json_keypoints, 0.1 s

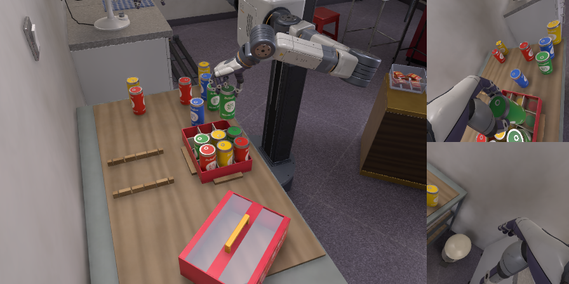R 480 -287 1133, 0 0 -100, 100 0 0, 96, tips 15 -12 123, 21 106 124, 4 106 125, -13 107 122, -28 104 102. L 380 407 1065, 0 0 -100, -71 71 0, 45, tips 15 -16 124, 24 -76 125, 6 -76 125, -10 -43 56, -22 -41 51. Camera 736 1254 1649, -26 -71 -66, -94 34 0
{"right": {"points": [479.5, -287.5, 1253.4, 421.5, -287.4, 1133.4, 537.5, -287.5, 1133.5], "thumb": [14.9, -12.0, 123.1], "index": [21.1, 105.6, 124.2], "middle": [3.9, 106.3, 125.3], "ring": [-12.5, 106.7, 121.6], "little": [-28.1, 104.4, 102.2]}, "left": {"points": [380.3, 407.5, 1185.4, 357.5, 430.1, 1065.3, 403.3, 384.3, 1065.5], "thumb": [15.2, -16.0, 124.4], "index": [23.6, -76.0, 125.4], "middle": [6.0, -75.5, 125.2], "ring": [-10.0, -42.8, 56.0], "little": [-21.8, -41.1, 51.0]}}

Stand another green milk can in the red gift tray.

{"right": {"points": [479.8, -288.0, 1253.2, 421.7, -287.9, 1133.2, 537.7, -288.0, 1133.2]}, "left": {"points": [377.8, 412.9, 1186.7, 359.8, 430.7, 1066.7, 395.3, 395.1, 1066.6], "thumb": [16.4, -35.9, 120.4], "index": [22.5, -65.5, 124.0], "middle": [5.5, -66.3, 122.2], "ring": [-10.1, -43.0, 55.9], "little": [-21.1, -40.4, 51.6]}}
